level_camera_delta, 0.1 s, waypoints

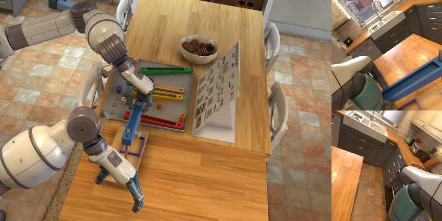R -12 1058 832, 0 100 0, 85 0 -52, 119, tips 21 -14 152, 30 130 154, 6 130 155. L 29 1099 1266, 0 100 0, -99 0 17, 15, tips 21 -33 153, 23 -81 154, 9 -56 78. Base. Camera 1345, 8 65 75, 99 -12 0

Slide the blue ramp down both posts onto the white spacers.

R499500500500500500500t500500500 L500505500500500500485t503472491i505528490m500500500 B500500500
